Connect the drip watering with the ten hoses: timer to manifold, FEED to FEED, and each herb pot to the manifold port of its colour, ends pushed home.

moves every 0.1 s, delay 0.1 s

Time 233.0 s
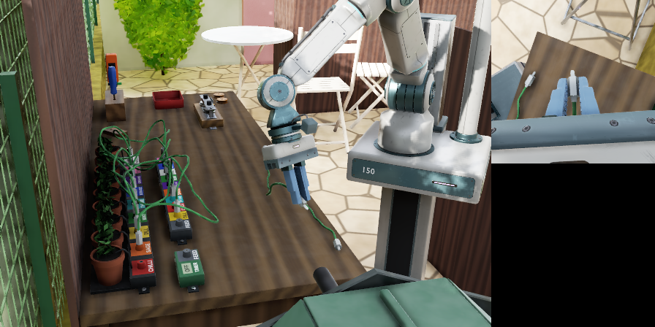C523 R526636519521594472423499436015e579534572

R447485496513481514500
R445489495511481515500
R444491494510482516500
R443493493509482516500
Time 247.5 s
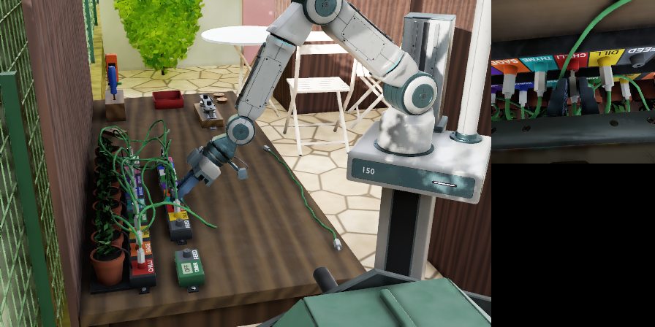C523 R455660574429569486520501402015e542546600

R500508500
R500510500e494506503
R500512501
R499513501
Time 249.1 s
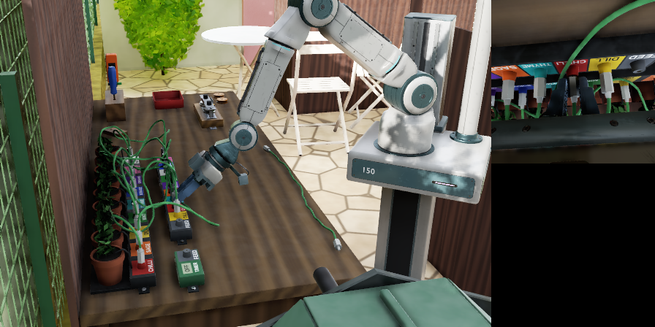C523 R455662574427567485521501402015e540548601

R497500499
R497498499
hold
hold
R497499499
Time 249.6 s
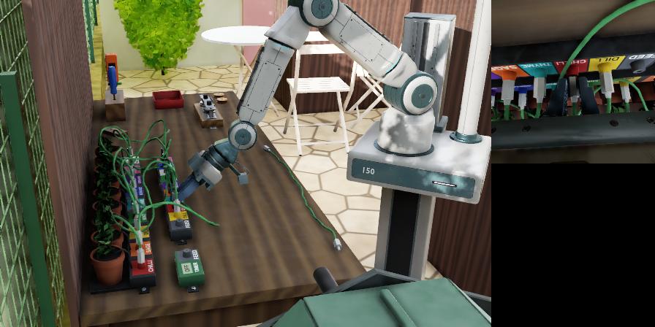C523 R455662574428567485521501402015e541548601

R497501499
R497503499
R497506499
R497508499
R497511499
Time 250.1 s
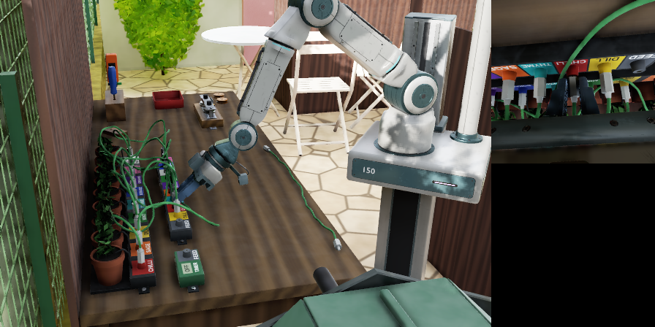C523 R455662574427567485521501402015e540548601

R497513499
R497516499
R497518499
R498502499500500499500
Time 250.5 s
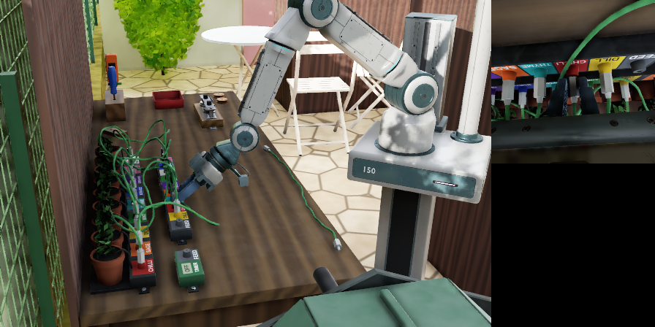C523 R455662574425565485520501402015e540549601

hold
R498502499500500498500
hold
hold
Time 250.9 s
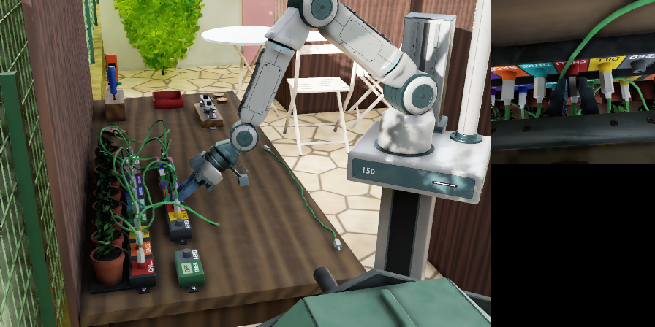C523 R455662574426566485520501402015e540548601

hold
R498503499500500499500
R497505499
R498508499
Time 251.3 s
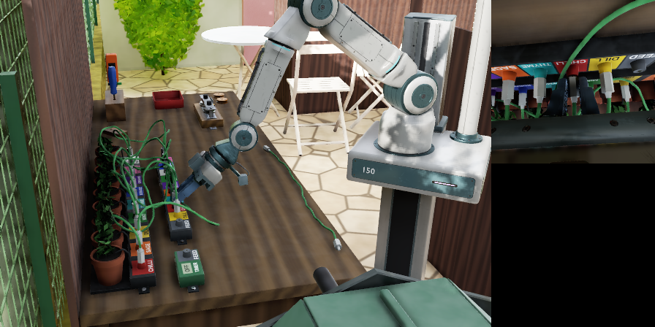C523 R455662574427566485520501402015e540548601

R498510499
R498513499
R497515499
R497518499
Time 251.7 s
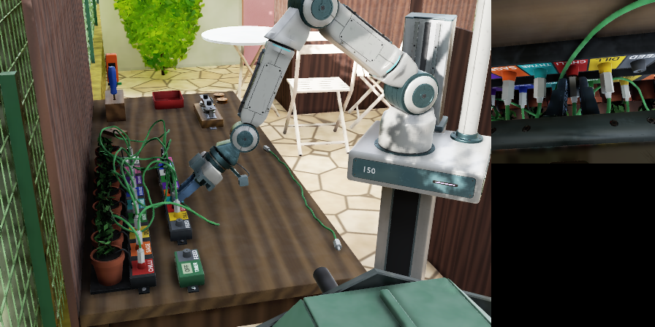C523 R455662574425565485520501402015e540549601

R497520499
R497523499
R497525499
R497525499
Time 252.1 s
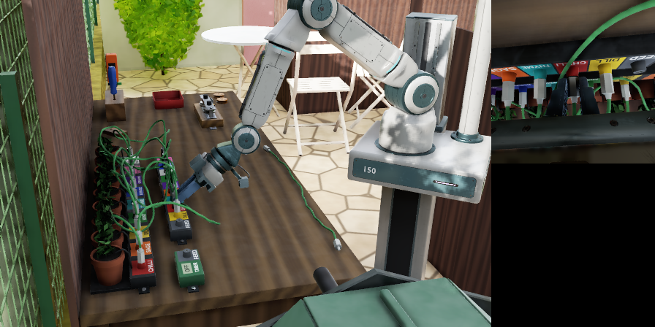C523 R455662574424563485520501402015e539550601

R498523499
R497503499500500499500
hold
hold
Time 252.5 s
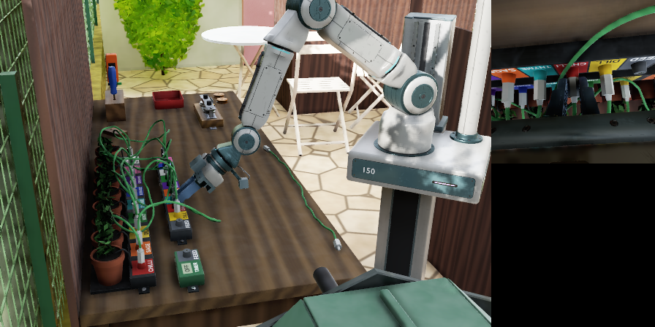C523 R455663574424563485520501402015e539549601

R497503499500500500500
hold
hold
R499501500
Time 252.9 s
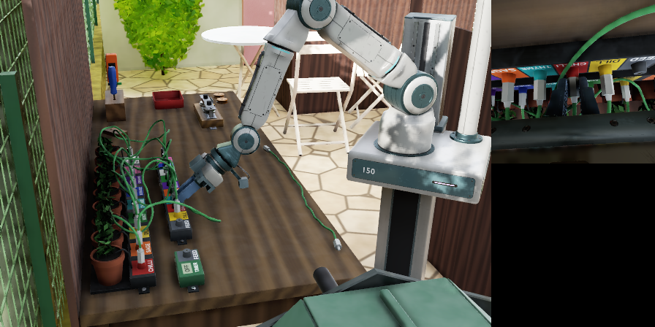C523 R455663574424564485520501402015e539549601

hold
hold
hold
R500500500
hold
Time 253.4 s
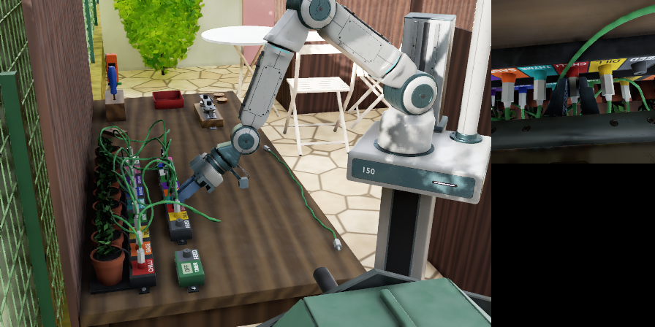C523 R455663574424564485520501402015e539549601

hold
hold
hold
R500500500500500500514
hold
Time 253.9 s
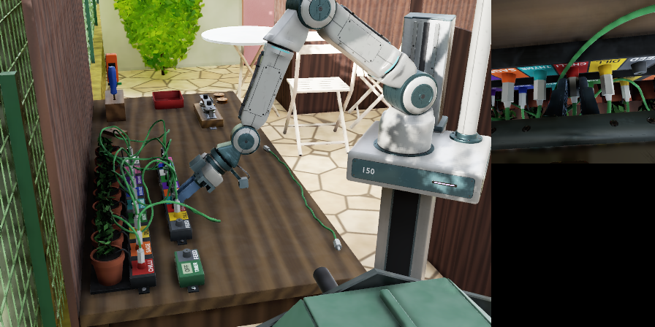C523 R455663574424564485520501402015e539549601

hold
hold
R504497501
R511491502
R519486503500501498500
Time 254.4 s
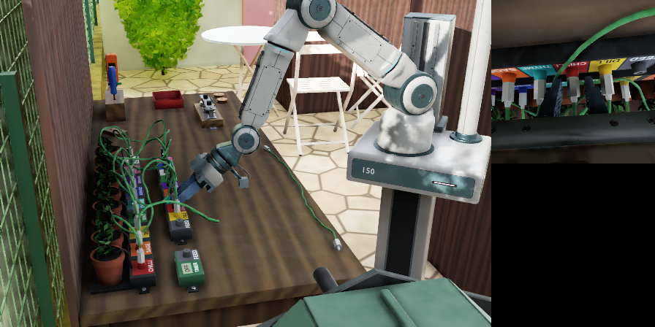C523 R456662574424564485520501402029e540548601

R524484503501502494500
R527485504503504488500
R529488505504507482500
R531492502503509479500
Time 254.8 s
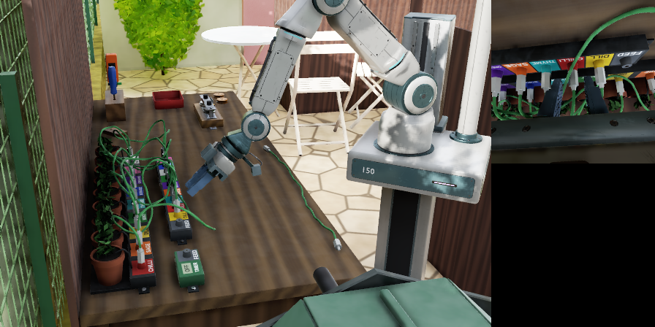C523 R465656576430570488517501401029e549540599

R529494498502509481500
R526495497501509482500
R528495498501510481500
R532496498501511479500
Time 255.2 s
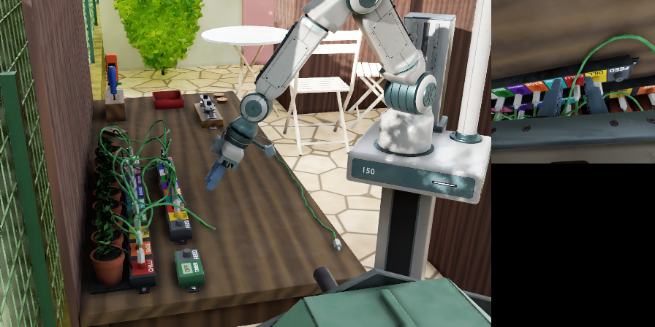C523 R478653575452588497504499400029e565537580

R536497497500513478500
R537498497499515478500
R537499496498516479500
R537500495496516479500e500504495
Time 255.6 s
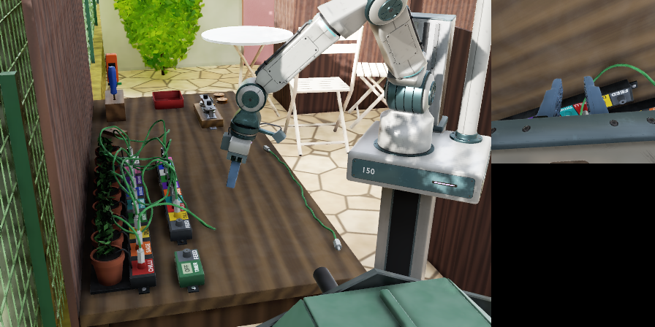C523 R492651574481598502486499401029e573539569

R537501493495517480500
R536501492494518481500
R536501492493518482500
R535500492492519484500
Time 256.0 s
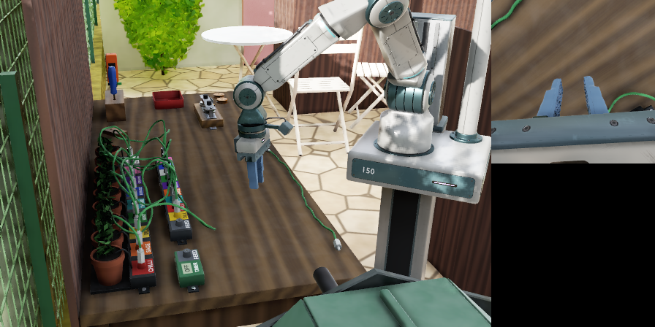C523 R508651571510599496461500408029e573540568

R534501491491520485500
R534501489490521486500
R532502489490521488500
R532502489490522490500
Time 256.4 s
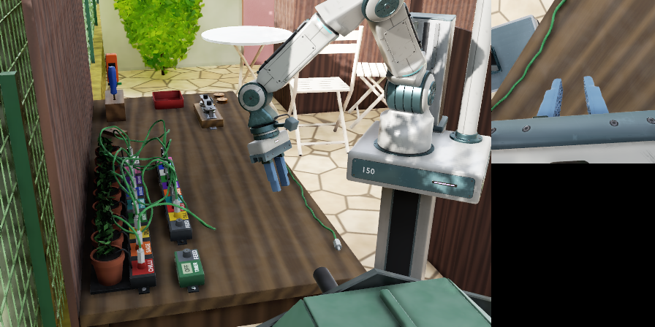C523 R523652566528593477436500423029e571538573

R531503489490523491500
R529504488489523492500e502493509
R528505487489523494500e503494507
R528506486490523495500e503495506
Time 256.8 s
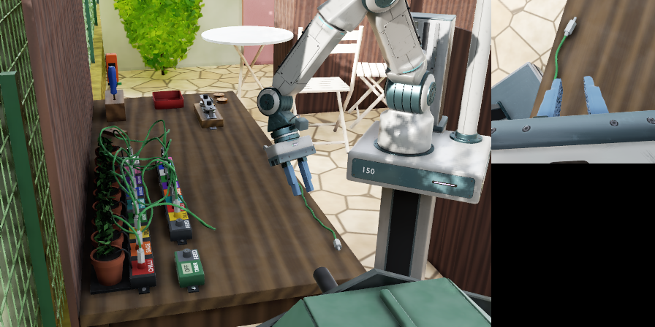C523 R536653561528584453414500449029e572534578

R526508486490523496500e502498502
R523510486491524497500e500502497
R518513486493520498500
R512515487495514499500
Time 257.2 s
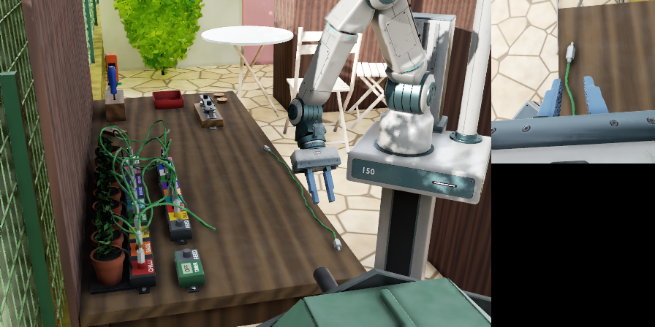C523 R547657555512574434402500482029e573533578

R506513490497508500500
hold
R501501500
hold
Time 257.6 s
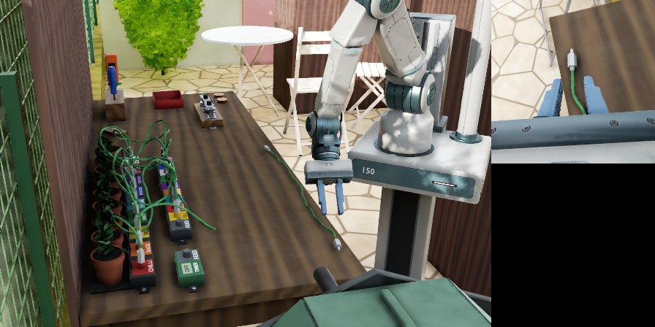C523 R551662551503571429400500495029e571537573

hold
R500502492
R501506481500501501500
R503511473500502501500
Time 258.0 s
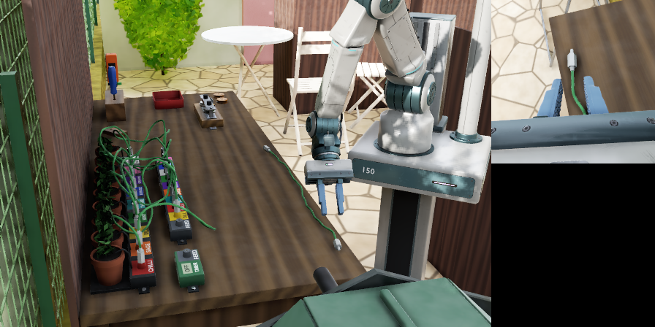C523 R551662550503571429400500495029e572537573

R503514470500502500500
R502516474500502500500
R501517481
R501515489
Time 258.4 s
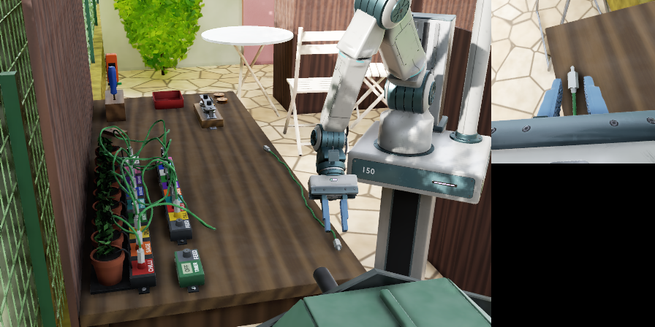C523 R551668538501571429400499498029e574542565

R500512494
R501508498
R500504499
R500501500
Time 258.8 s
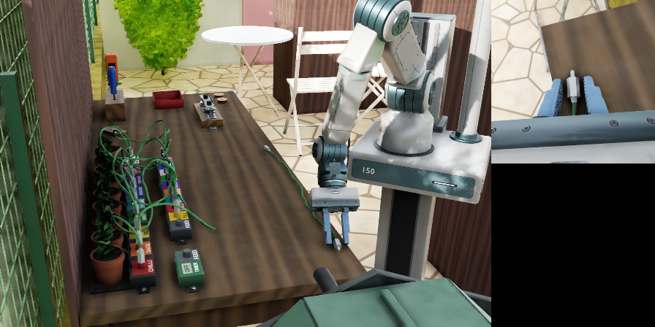C523 R552673535501571429400499498029e573547561

R500500500500500500471
hold
hold
hold
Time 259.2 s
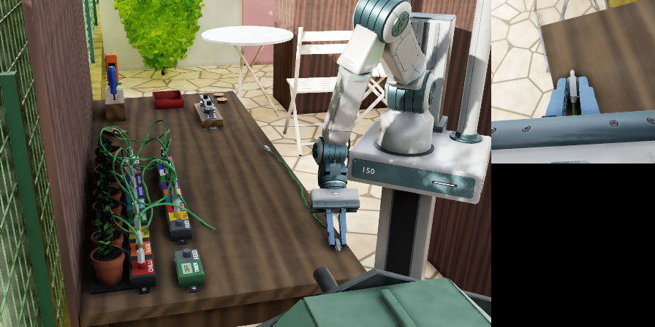C523 R552673534501571429400499498015e573548560

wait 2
R499488500501499500500
R499476500502497500500
R499468501506492500500
R497466501511487501500
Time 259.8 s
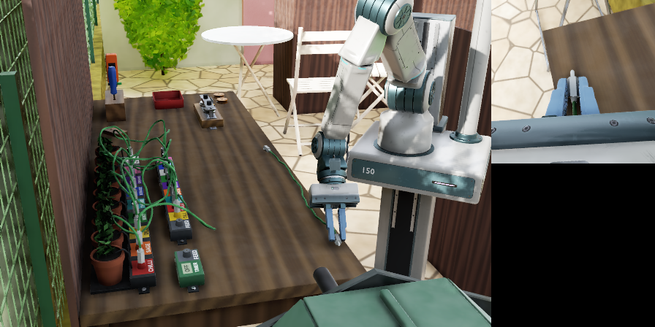C523 R551668534502572430400499496015e575542564

R492465500515484503500e525467531
R489466500516482504500e525476523
R484469499516481505500
R479472498517480506500
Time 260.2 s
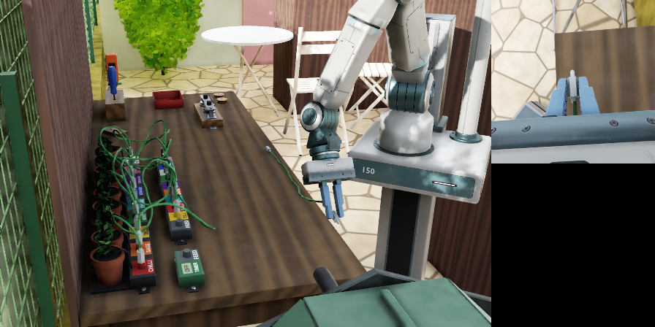C523 R549654535513584447403499474015e585529577

R474476497516480507500
R470481496516481508500
R467486496515481510500
R464491495514481511500
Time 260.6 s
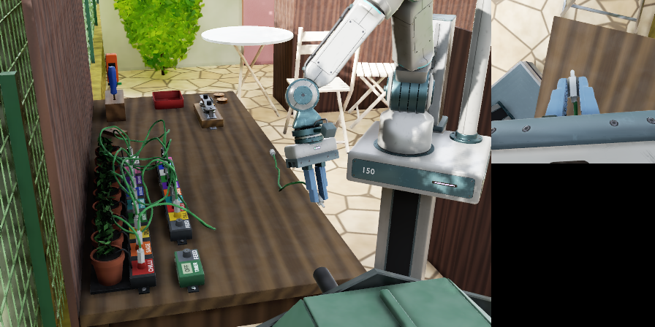C523 R538643533516595473415499448015e590529575

R462495494513481511500
R461498492512481512500
R460500492511480513500
R460501492510480514500
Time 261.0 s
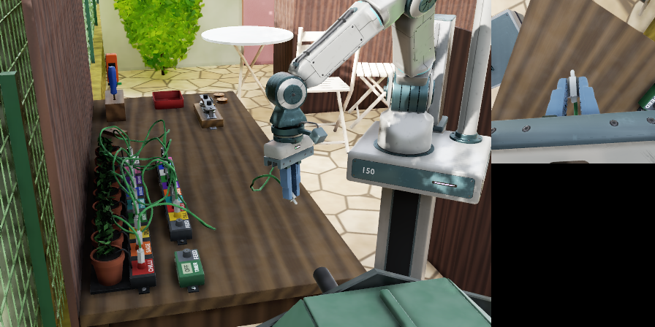C523 R522640531504600496433500426015e588536565

R459502491509481515500
R459502490508481516500
R460502490507481517500
R460502490506481517500
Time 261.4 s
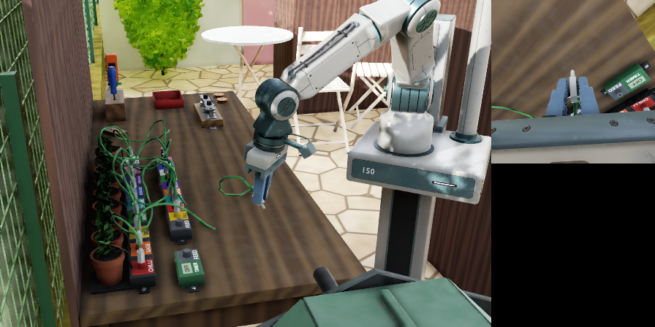C523 R504640527482598508457500410015e586545557

R459502489504481517500
R458502489503481517500
R458502489502480517500
R460504489500480518500
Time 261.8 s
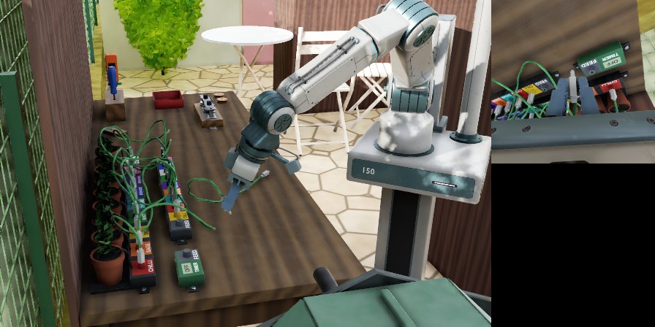C523 R487641523457590507484500401015e584551553

R462509490499481518500
R467515491498482517500
R477524493498486513500
R487529496498490509500
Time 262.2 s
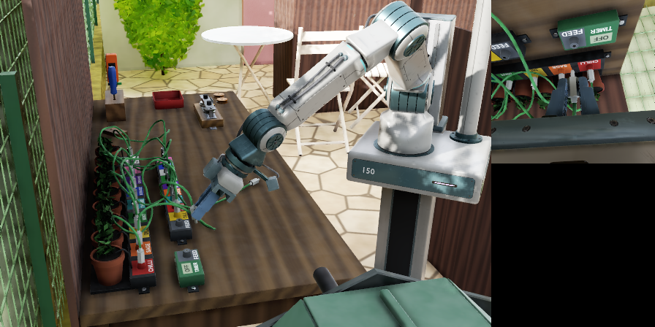C523 R470645518435576492513501401015e579555551

R495527499
R499521500499498501500
R500511501
R500504501
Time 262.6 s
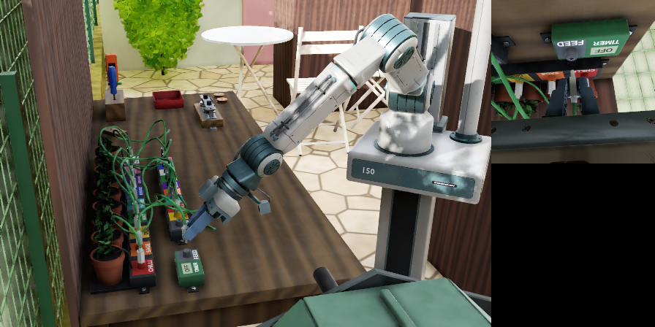C523 R467656517431570485522501402015e574561550

hold
hold
hold
hold
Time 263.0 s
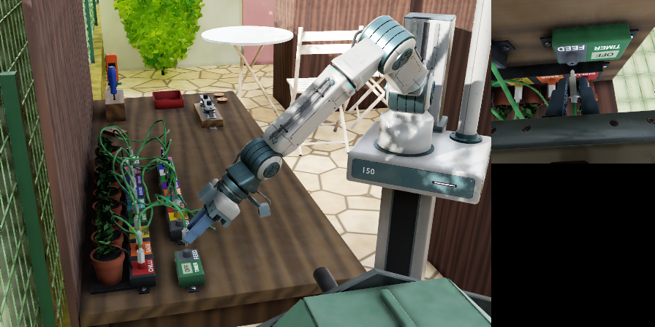C523 R467657517431570484522500402015e573562550

R500502500500501501500
R500504500500501502500
R501505499
R500505500
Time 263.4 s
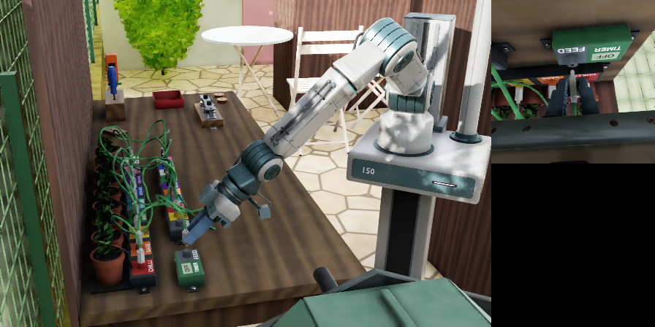C523 R467658517430570485521500402015e574563548

R500506501
R500506501
R500506500
R500506500
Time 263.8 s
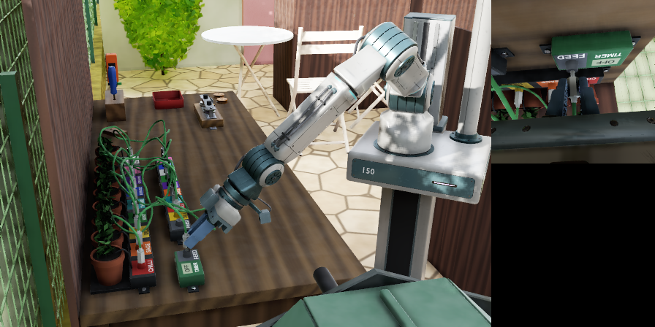C523 R467660517429569485521501402015e574565547

R500508500
R500510500
R500511500
R500512500
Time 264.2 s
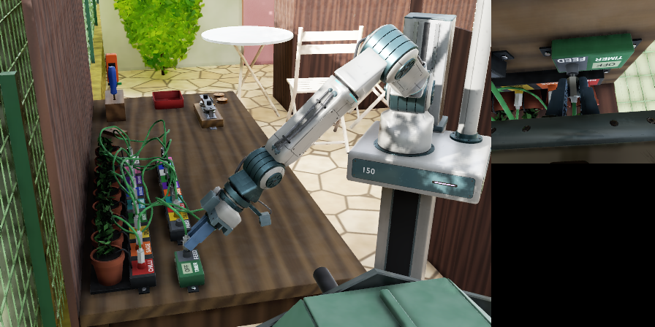C523 R467661517429568485521500402015e574566547

R500514500
R500516500
R500518500
R500520500
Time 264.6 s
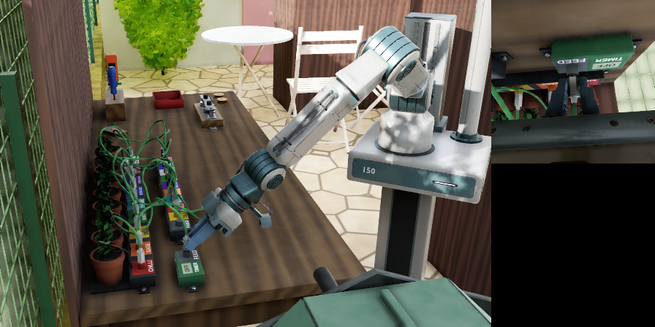C523 R467661517428567484521500402015e575567546

R500522500
R500522500
R500524500
R500526500
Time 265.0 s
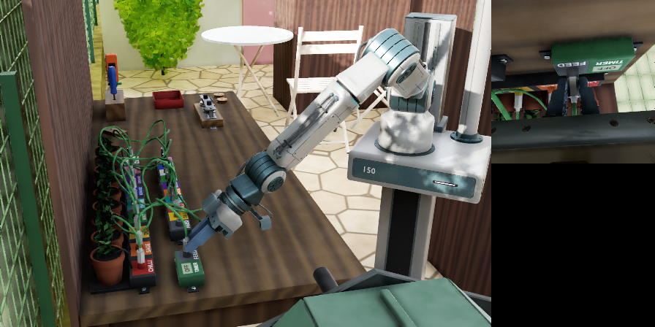C523 R467662517427567484521500402015e574568546

R498503498501500499500
hold
R498503499500500499500
hold
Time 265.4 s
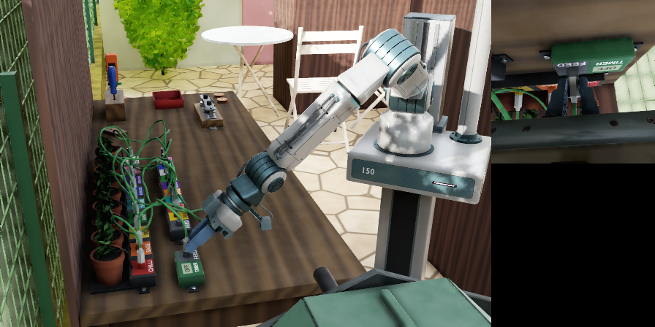C523 R467662517427567485521501402015e575568545

hold
hold
R498501498
R498499498
hold
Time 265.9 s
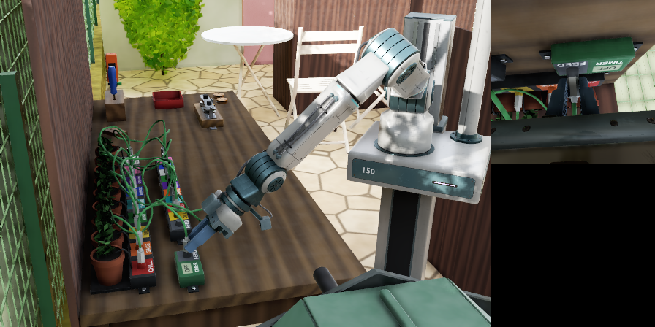C523 R467662517427567484521500402015e575567546

hold
R500500500500500500500
hold
hold
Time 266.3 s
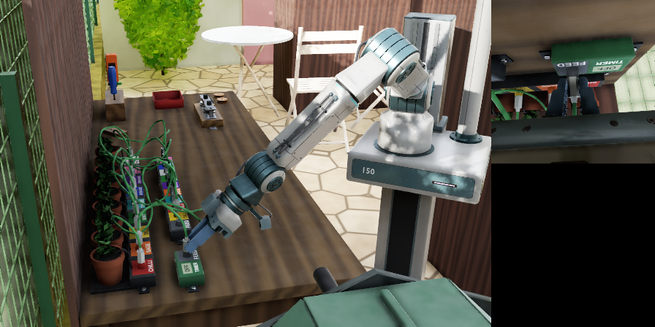C523 R467662517428568485521500402015e575567546

hold
hold
R500500500500500500514
hold
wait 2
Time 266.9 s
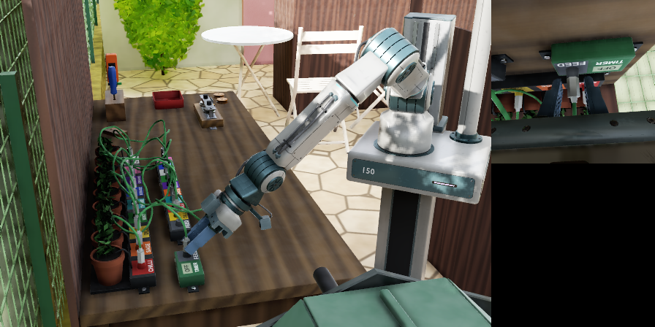C523 R467662517428568485521500402029e575567546

R504495501
R512486502
R520478506500498499500
R525474513501496495500
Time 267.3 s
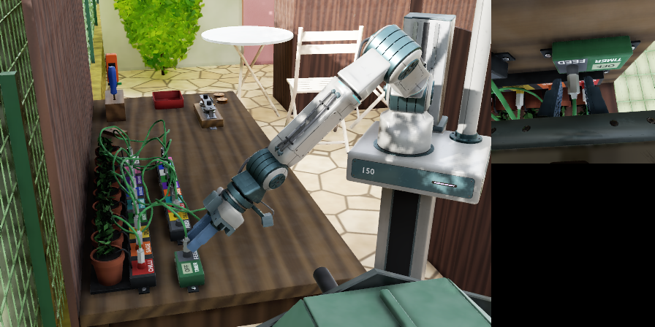C523 R469660517428568485521500402029e577564546

R526477521503494489500
R525482528505491483500
R523486534507488480500
R520487539508487479500
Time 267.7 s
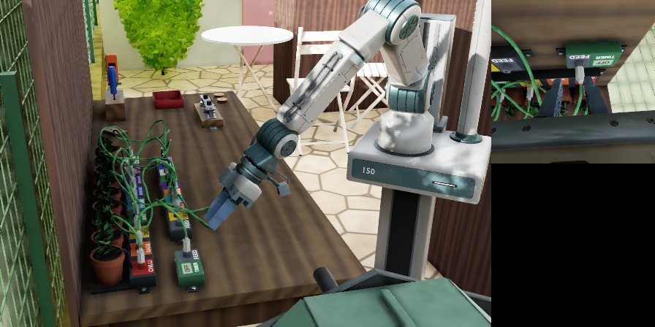C523 R480651525440578482530500404029e575545562

R519490541509486479500
R518493542510486479500
R516495544511487479500
R515496545512487480500
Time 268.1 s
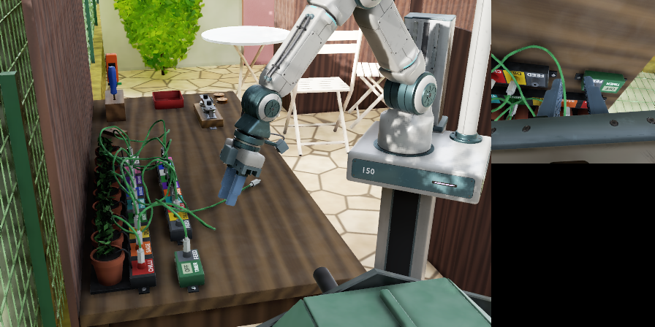C523 R489646543469594484548501412029e564534587

R515497546513487481500
R514497547514487481500
R513498547515487482500
R513499548515487483500
